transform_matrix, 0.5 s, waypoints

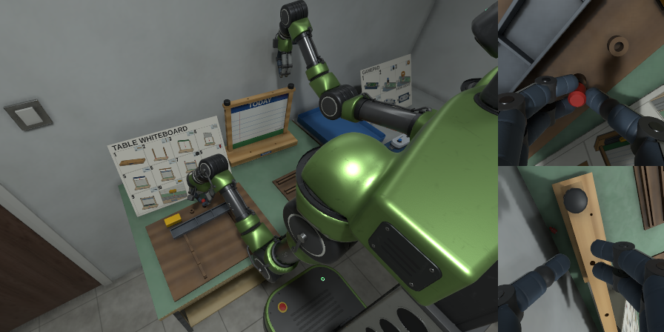R 758 -185 370, -13 4 -99, -96 25 13, 19, tips 0 -19 145, 12 17 146, -12 17 147. L 548 318 49, 0 0 -100, 77 64 0, 6, tips 0 12 145, 12 -11 146, -12 -12 146. Base. Camera -41 460 874, 58 -35 -73, -51 -86 1
right matrix: -0.255 -0.959 -0.127 0.758 -0.967 0.252 0.037 -0.185 -0.003 0.132 -0.991 0.370; gripper: 0.019; thumb: 0.000 -0.019 0.145; index: 0.012 0.017 0.146; middle: -0.012 0.017 0.147
left matrix: -0.643 0.766 0.002 0.548 0.766 0.643 0.002 0.318 0.001 0.003 -1.000 0.049; gripper: 0.006; thumb: 0.000 0.012 0.145; index: 0.012 -0.011 0.146; middle: -0.012 -0.012 0.146
base: 0.000 0.000 0.000

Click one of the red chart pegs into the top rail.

right matrix: -0.255 -0.959 -0.127 0.758 -0.967 0.252 0.037 -0.185 -0.004 0.132 -0.991 0.370; thumb: 0.000 -0.018 0.145; index: 0.012 0.018 0.147
left matrix: -0.643 0.766 0.001 0.548 0.766 0.643 0.002 0.317 0.001 0.003 -1.000 0.077; gripper: 0.000; thumb: 0.000 0.004 0.142; index: 0.012 -0.005 0.144; middle: -0.012 -0.006 0.144
